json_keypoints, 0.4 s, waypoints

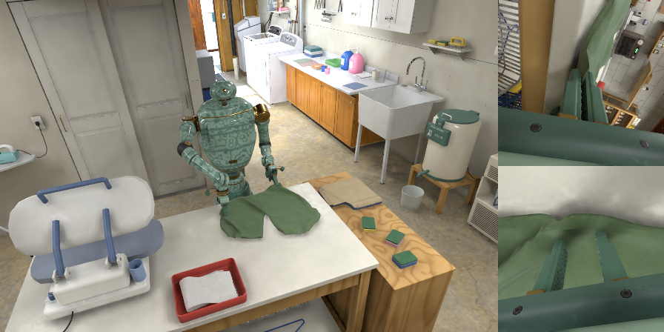R 603 -140 24, 8 -1 -100, -100 1 -8, 35. L 442 218 22, 94 -1 -33, 33 2 94, 3. Base. Camera 2038 -257 1162, -84 16 -51, 23 97 -8
{"right": {"points": [593.1, -139.0, 143.3, 629.8, -140.4, 25.8, 575.4, -140.0, 21.5]}, "left": {"points": [328.7, 218.9, 61.4, 445.7, 218.2, 32.3, 438.0, 217.8, 10.7]}, "base": [0.0, 0.0, 0.000]}

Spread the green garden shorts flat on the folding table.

{"right": {"points": [593.0, -139.0, 140.5, 629.6, -140.4, 23.0, 575.2, -140.0, 18.7]}, "left": {"points": [328.7, 218.9, 61.3, 445.2, 218.2, 31.0, 438.6, 217.8, 12.1]}, "base": [-0.1, 0.0, 0.000]}
